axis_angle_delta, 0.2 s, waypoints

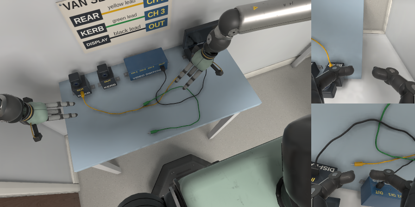R 533 -133 103, 18 13 -97, -46 89 3, 23, tips 0 -23 128, 23 102 130, 0 18 129, -23 102 130. L 521 502 143, 25 -1 -97, 5 100 0, 29, tips 0 24 129, 23 -102 130, 0 -23 131, -23 -102 129. Base. Camera 138 181 824, 39 -12 -91, -35 -94 -3

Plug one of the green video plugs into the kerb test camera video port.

right position: -3.6 4.9 -0.6; rotation: 0.05 0.00 1.00 11.0; gripper: 2.5; thumb: 0.0 0.0 0.1; index: 0.0 0.1 -0.1; middle: 0.0 0.3 0.2; ring: 0.0 0.1 -0.1
left position: 0.0 0.0 0.0; rotation: 0.03 -1.00 -0.08 0.1; gripper: 2.9; thumb: 0.0 0.0 0.0; index: 0.0 -0.1 0.0; middle: 0.0 0.0 0.0; ring: 0.0 0.0 0.0
base: 0.0 0.0 0.0
